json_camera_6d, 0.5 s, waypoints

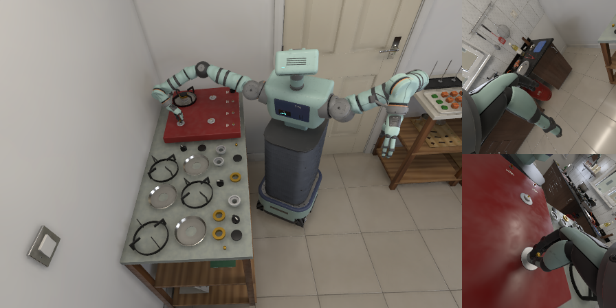R -313 -207 1643, 10 67 73, 80 39 -46, 2, tips 11 32 103, 19 40 103, 6 53 105. L 544 -32 959, 10 68 73, 24 -73 64, 81, tips 13 10 103, 18 -89 104, 3 -90 105. Base. Camera 1118, -9 -67 -73
{"right": {"position": [-0.313, -0.207, 1.643], "rotation": [0.596, -0.628, 0.499, 0.797, 0.388, -0.463], "gripper": 0.002, "thumb": [0.011, 0.032, 0.103], "index": [0.019, 0.040, 0.103], "middle": [0.006, 0.053, 0.105]}, "left": {"position": [0.544, -0.032, 0.959], "rotation": [-0.966, -0.113, 0.232, 0.239, -0.728, 0.643], "gripper": 0.081, "thumb": [0.013, 0.010, 0.103], "index": [0.018, -0.089, 0.104], "middle": [0.003, -0.090, 0.105]}, "base": [0.000, 0.000, 0.000]}

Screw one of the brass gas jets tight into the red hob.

{"right": {"position": [-0.312, -0.205, 1.641], "rotation": [0.922, -0.336, 0.192, 0.376, 0.658, -0.653], "gripper": 0.000, "thumb": [0.017, 0.049, 0.097], "index": [0.019, 0.039, 0.102], "middle": [0.004, 0.038, 0.099]}, "left": {"position": [0.545, -0.030, 0.958], "rotation": [-0.966, -0.114, 0.231, 0.239, -0.729, 0.642], "gripper": 0.081, "thumb": [0.013, 0.010, 0.103], "index": [0.018, -0.089, 0.104], "middle": [0.003, -0.090, 0.105]}, "base": [0.000, 0.000, 0.000]}
